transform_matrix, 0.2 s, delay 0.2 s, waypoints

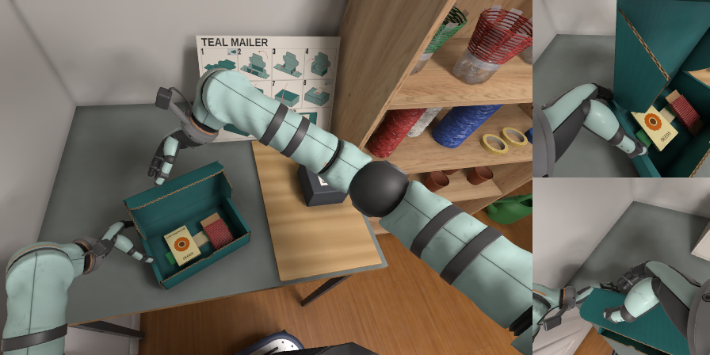R 546 101 232, -49 68 -55, 80 9 -60, 48, tips 12 9 104, 18 69 105, 3 70 105. L 504 164 64, -25 -67 -70, -96 8 27, 81, tips 14 10 102, 18 -88 104, 4 -88 105. Base. Camera 230 78 654, 47 -32 -82, -43 -90 11
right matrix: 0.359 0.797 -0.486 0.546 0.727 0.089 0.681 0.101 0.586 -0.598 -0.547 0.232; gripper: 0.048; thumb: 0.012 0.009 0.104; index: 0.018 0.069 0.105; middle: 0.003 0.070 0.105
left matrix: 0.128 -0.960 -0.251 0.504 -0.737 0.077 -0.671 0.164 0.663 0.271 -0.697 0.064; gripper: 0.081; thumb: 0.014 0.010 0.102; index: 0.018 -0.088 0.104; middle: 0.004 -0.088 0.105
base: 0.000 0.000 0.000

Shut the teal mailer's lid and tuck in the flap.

right matrix: 0.371 0.783 -0.499 0.547 0.722 0.095 0.685 0.104 0.584 -0.615 -0.530 0.224; middle: 0.004 0.070 0.105
left matrix: 0.121 -0.963 -0.243 0.505 -0.738 0.076 -0.670 0.165 0.664 0.260 -0.701 0.061; gripper: 0.071; thumb: 0.007 0.004 0.103; middle: 0.004 -0.088 0.106
